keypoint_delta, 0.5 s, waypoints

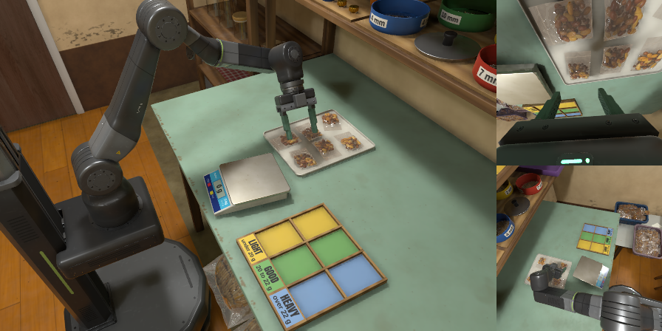R 126 682 866, 19 83 -53, 94 0 34, 72. Base. Camera 781, -3 68 73, 100 5 0

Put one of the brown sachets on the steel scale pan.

R500512501 B499499500
